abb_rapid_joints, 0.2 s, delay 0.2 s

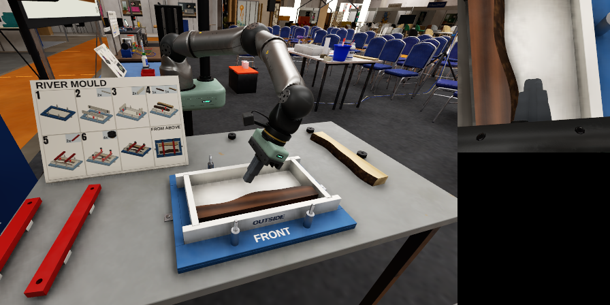R joints -49 79 -64 66 40 69 88, 662 129 75, 0 -44 -90, -100 0 0, 0. Torso joints 584. Base. Camera 1080 -55 437, -81 24 -53, 27 96 3
MoveAbsJ [-48.5,78.7,-64.1,65.6,40.2,69.1,88.3], vmax, fine, tool0;
g_MoveTo 0.0;
Set_torso [583.6];
Set_base [0.0,0.0,0.0];

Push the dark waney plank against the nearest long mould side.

MoveAbsJ [-46.3,81.7,-62.7,61.6,40.7,68.6,90.2], vmax, fine, tool0;
g_MoveTo 0.2;
Set_base [0.0,0.1,0.0];
